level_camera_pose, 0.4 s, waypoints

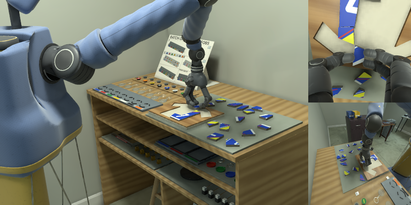R 171 677 1827, -1 100 0, -67 0 74, 20, tips 0 -24 159, 15 18 160, -15 19 160. Base. Camera 1579, -2 33 94, 100 7 0
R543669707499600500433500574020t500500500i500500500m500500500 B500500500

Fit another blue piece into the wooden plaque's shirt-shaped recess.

R543671707500600500431499573005t500503498i500497499m500498499
